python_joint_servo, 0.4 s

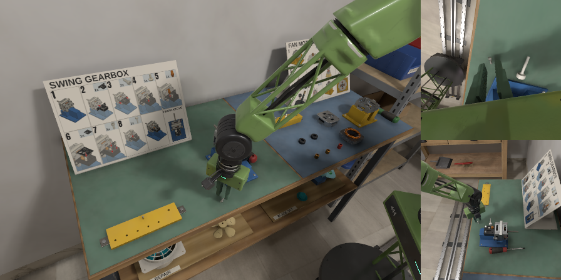R joints -5 35 112 0 33 115, 781 61 27, 0 0 -100, 94 -34 0, 18. Torso joints 562. Base. Camera 794 536 680, 7 -74 -67, -98 -16 8
arm.servo_j([-0.084, 0.613, 1.953, 0.002, 0.578, 2.004])
arm.gripper.move(0.018)
torso.move(0.562)
base.move(0.000, 0.000, 0.000)

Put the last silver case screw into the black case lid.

arm.servo_j([-0.103, 0.650, 1.953, 0.004, 0.539, 2.055])
